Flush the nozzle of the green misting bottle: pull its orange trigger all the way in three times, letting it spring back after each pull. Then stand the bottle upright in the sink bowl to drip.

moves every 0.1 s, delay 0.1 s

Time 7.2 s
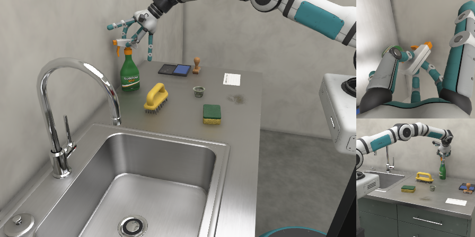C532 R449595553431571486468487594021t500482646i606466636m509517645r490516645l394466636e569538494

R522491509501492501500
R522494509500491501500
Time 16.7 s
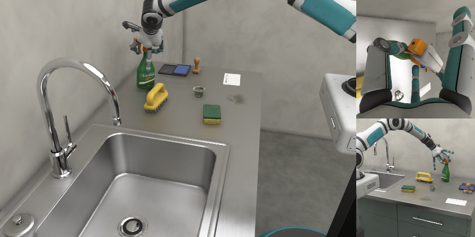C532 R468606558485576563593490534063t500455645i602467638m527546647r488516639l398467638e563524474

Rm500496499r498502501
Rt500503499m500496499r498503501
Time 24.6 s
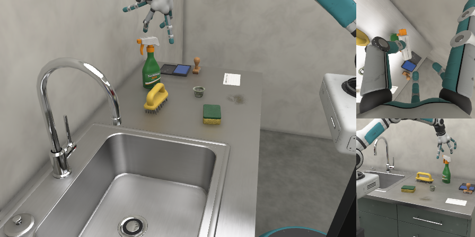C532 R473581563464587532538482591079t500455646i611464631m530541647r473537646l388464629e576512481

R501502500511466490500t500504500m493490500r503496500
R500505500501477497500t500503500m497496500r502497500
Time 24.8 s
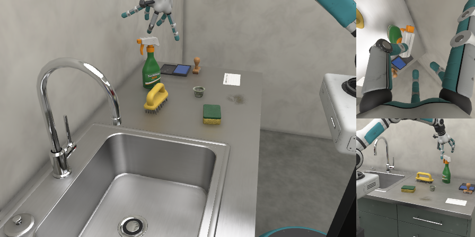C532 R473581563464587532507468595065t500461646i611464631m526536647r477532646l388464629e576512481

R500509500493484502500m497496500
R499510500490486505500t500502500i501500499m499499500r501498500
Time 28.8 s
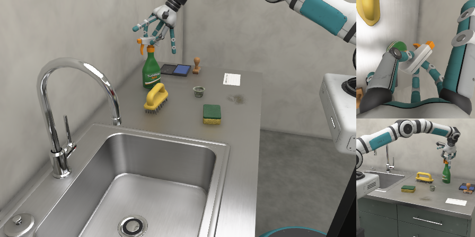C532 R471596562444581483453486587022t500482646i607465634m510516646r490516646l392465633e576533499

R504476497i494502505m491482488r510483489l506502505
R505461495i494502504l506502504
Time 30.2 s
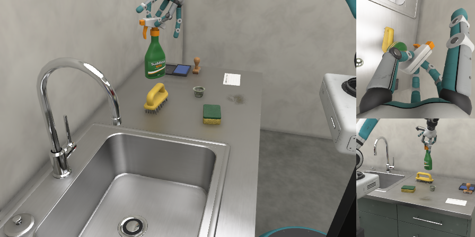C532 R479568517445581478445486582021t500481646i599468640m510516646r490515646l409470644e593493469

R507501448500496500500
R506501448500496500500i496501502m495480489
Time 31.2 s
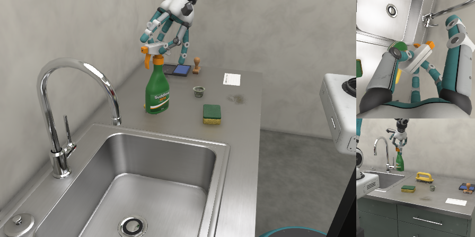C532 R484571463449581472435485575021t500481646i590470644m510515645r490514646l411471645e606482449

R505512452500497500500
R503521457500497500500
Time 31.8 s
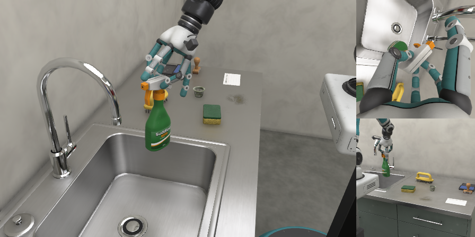C532 R485587434451581468430486570021t500480646i589471645m510515645r490514646l411471645e602483443

R497549494
R496548496
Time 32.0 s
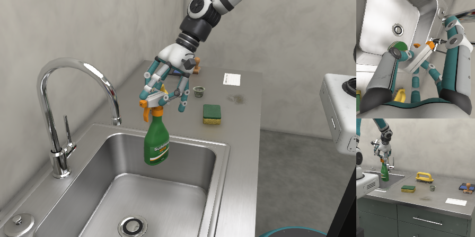C532 R484597431451581468430486570021t500480646i589471645m510515645r490514646l411471645e596485443

R496546497
R496541497t500525484m498480490r504483491
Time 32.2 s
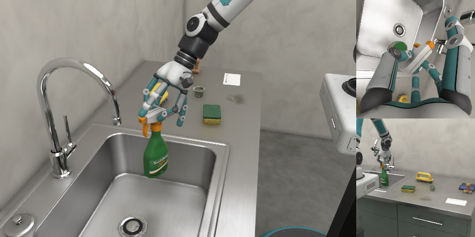C532 R482611430451581468430486570021t500480646i589471645m510515646r490514646l411471645e585491443

R497535498
R499528498
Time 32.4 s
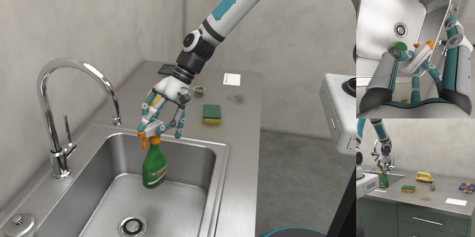C532 R481619429451581468430486570021t500480646i589471645m510514646r490514646l411471645e582493444

R500522499
R500511500
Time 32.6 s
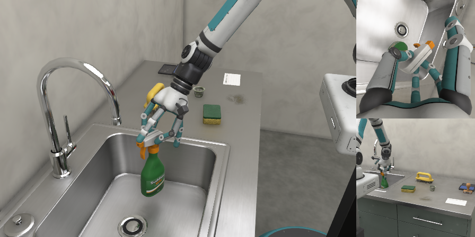C532 R481626429451581468430486570021t500480646i589471645m511514646r490514646l411471645e577497444

hold
hold
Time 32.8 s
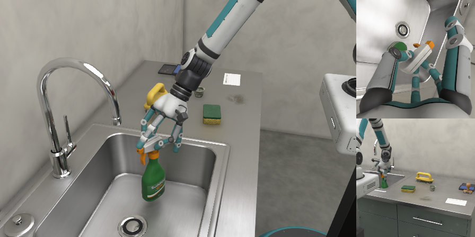C532 R480630429451581468430486570021t500480646i589471645m511514646r490514646l411471645e575499444

R502497501t500525483r503483491
hold
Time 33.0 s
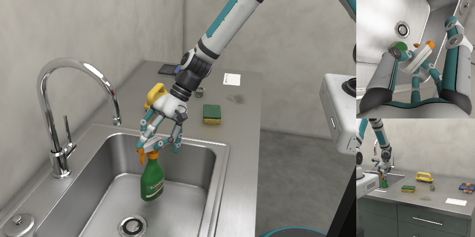C532 R480629429451581468430486570021t500480646i589471645m511514646r490514646l411471645e575499444

hold
R501497502
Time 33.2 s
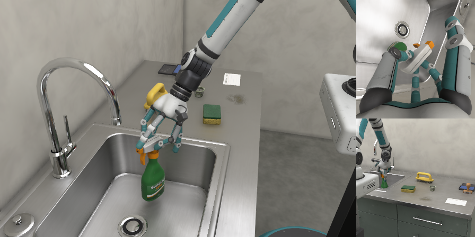C532 R480629429451581468430486570021t500480646i589471645m511514646r490514646l411471645e575499444

R502497503
Rm499480489r502483491
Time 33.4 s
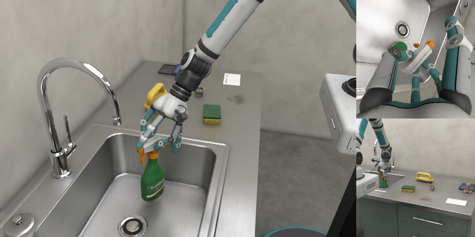C532 R480629429451581468430486570021t500480646i589471645m511514646r490514646l411471645e575499444

hold
hold
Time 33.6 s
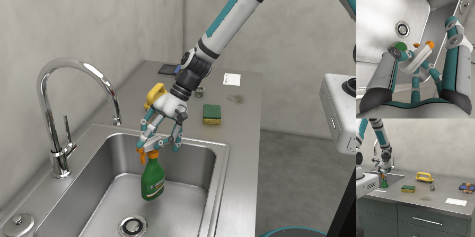C532 R480629429451581468430486570021t500480646i589471645m511514646r490514646l411471645e575499444

R501505501
R501512501499500498500
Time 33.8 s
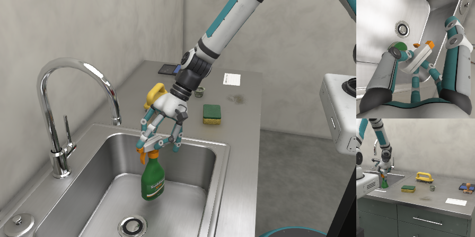C532 R480629429451581468430486570021t500480646i589471645m511514645r490514645l411471645e574499444

R501514501498499497500t500526483m500481490r501483492
R502512501
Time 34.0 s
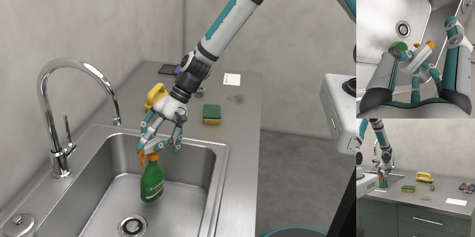C532 R480633429453582467430488570021t500480646i589471645m511514645r490514645l411471645e572502445

R502510501499500499500
R502507501
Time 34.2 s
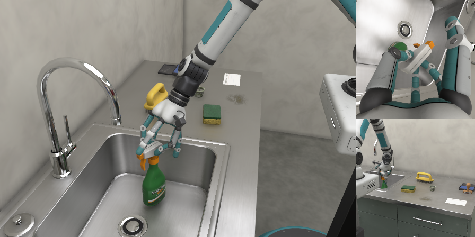C532 R480636429454582466429489570021t500480646i589471645m511514645r490514645l411471645e571503445

R502505501
R502504501
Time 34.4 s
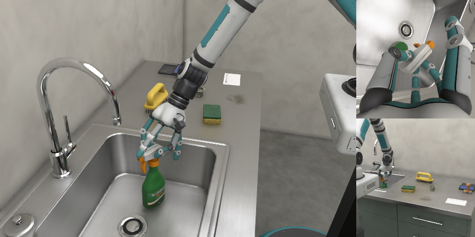C532 R480638429454582466429490570021t500480646i589471645m511514645r490514645l411471645e569504445

hold
hold
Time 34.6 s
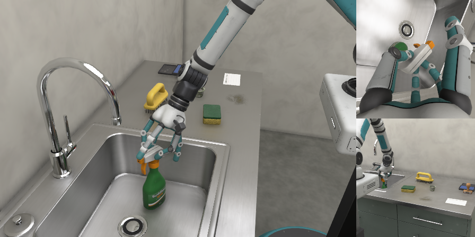C532 R480639429454582466429490570021t500480646i589471645m511514645r490514645l411471645e569505445

hold
Rt500526482m500481491r500483492
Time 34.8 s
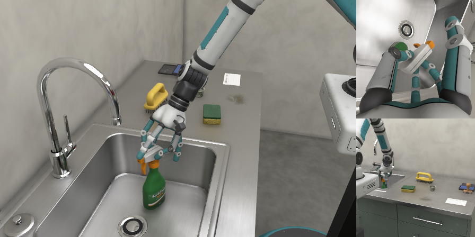C532 R480639429454582466429490570021t500480646i589471645m511514645r490514645l411471645e569505445

R501501500t500520488m496488494r503490495
Rt500507496m500495498r500496498
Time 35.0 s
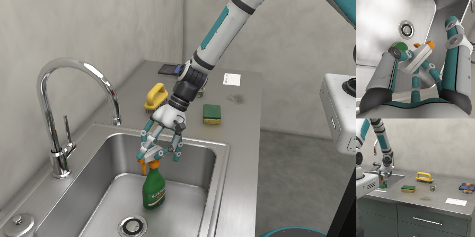C532 R480639429454582466429490570021t500480646i589471645m511514645r490514645l411471645e569505445

Rt500499500m500500499r499500500
Rm501500500
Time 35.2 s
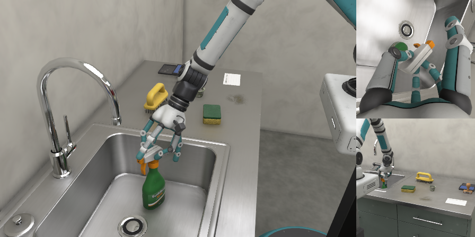C532 R480639429454582466429490570023t500479646i589471645m512515646r491515645l411471645e569505445

Rt500499500r498500500
Rm501500500r498500500
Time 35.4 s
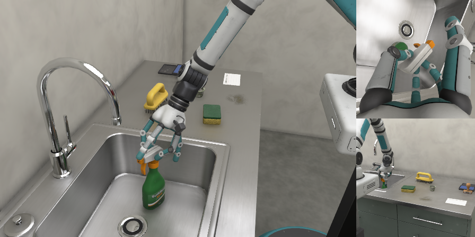C532 R480639429454582466429490570024t500478647i589471645m512516646r490516646l411471645e569505445

Rt500497500m502502500r497502500
Rt500493500i508497496m504506500r494506500l492497496
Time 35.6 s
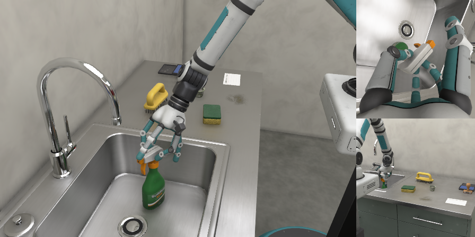C532 R480639429454582466429490570026t500477647i589471645m513516646r489516646l411471645e568505445

Rt500489499i513495492m507511500r490511500l485495491
Rt500492500i516494489m506509501r493509501l484495490
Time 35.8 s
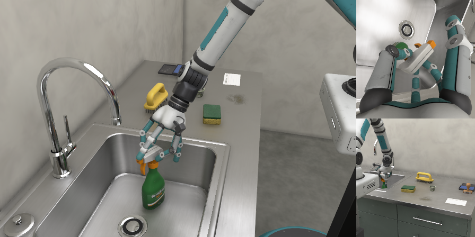C532 R480640429454582466429490570037t500472647i595469643m515521646r485521646l405469642e568505445

Ri515495489l485496490
Ri511497491r499502501l489497491
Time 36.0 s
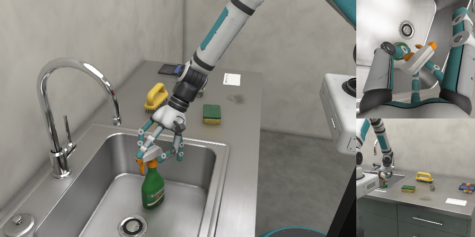C532 R480640429454582466429490570048t500467646i604466636m519526646r481526646l395466636e568505445

R502497501t500498500i507498494m501502500r499502500l492498494
R505487503t500495500i505499496m503505500r497505500
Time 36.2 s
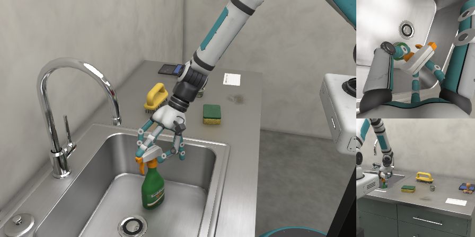C532 R480640429454582466429490570050t500467647i609465632m519526647r481526647l391465632e568505445

R508475506t500492500i503499498m505507500r495507500l497499498
R512464509t500490500m506509500r493509500
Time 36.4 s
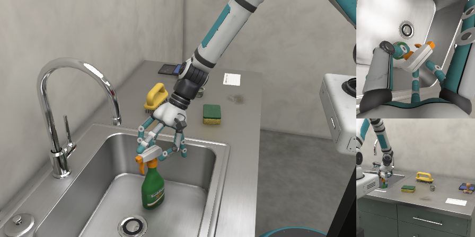C532 R481636430454582466429490570055t500464647i612464630m521529647r480529646l388464630e570504445

R515457511t500492500
R516453512m503504500r497504500
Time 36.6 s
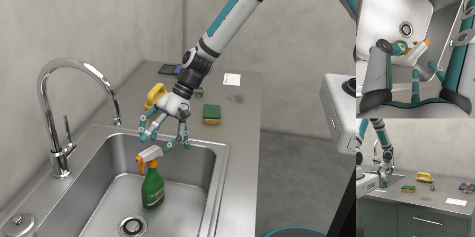C532 R484628432454582466429490570067t500458647i613463629m524534647r476534647l388464630e575499446

R517452512
R516454512l498499498
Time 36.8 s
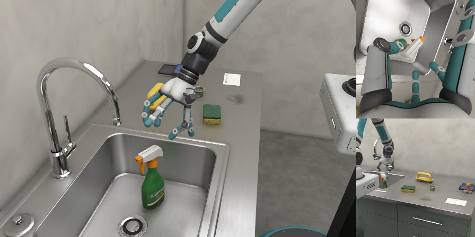C532 R487617434454582466429490570073t500455647i613464629m526536647r474536646l389464631e583493446

R515457511
R513463509
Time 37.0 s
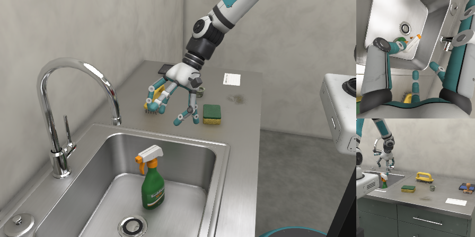C532 R491608437454582466430490570073t500455647i613464629m526536647r474536646l388464630e591488446

R511469508l500500499
R507482505
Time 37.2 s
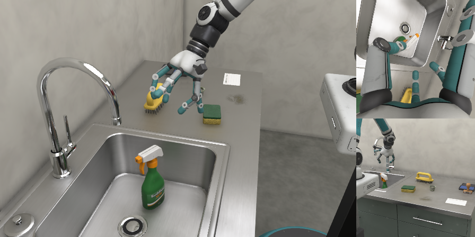C532 R493600438454582466430490570074t500455647i613464629m526536647r474536646l387463629e598485445

R503494502
hold
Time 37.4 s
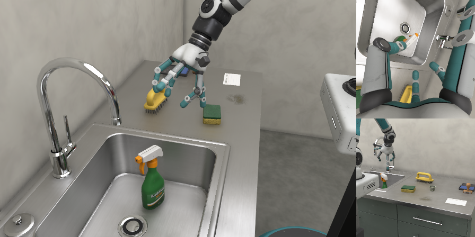C532 R494597439454582466429490570074t500455647i613464629m526536647r474536646l388464630e602483445

Rl499500500
Rl500500501
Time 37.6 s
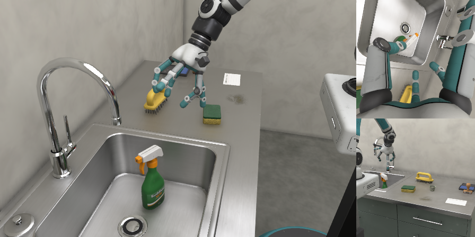C532 R494597439454582466429490570074t500455647i613464629m526536647r474536646l388464629e602483445

Rl500500501
hold
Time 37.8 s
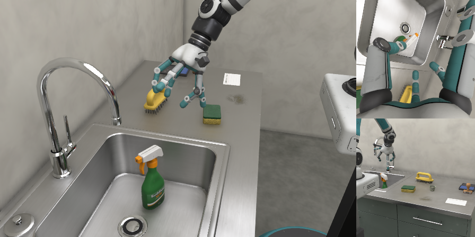C532 R494597439454582466429490570074t500455647i613464629m526536647r474536646l387463629e602483445

hold
hold
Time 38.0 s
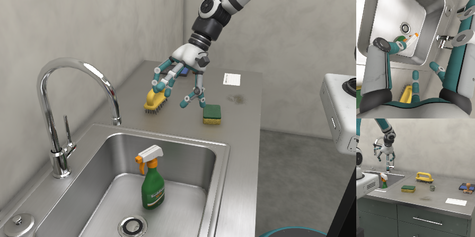C532 R494597439454582466429490570074t500455647i613464629m526536647r474536646l388464630e602483445

hold
hold
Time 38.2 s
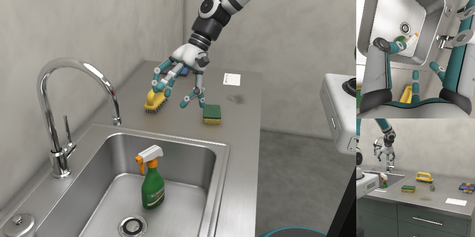C532 R494597439454582466429490570074t500455647i613464629m526536647r474536646l388464630e602483445

hold
hold
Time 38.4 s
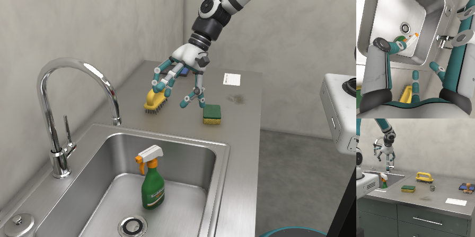C532 R494597439454582466429490570074t500455647i613464629m526536647r474536646l388464630e602483445

hold
hold
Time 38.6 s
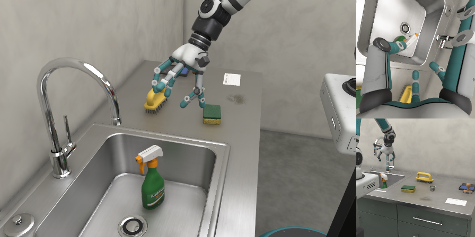C532 R494597439454582466429490570074t500455647i613464629m526536647r474536646l388464630e602483445

done
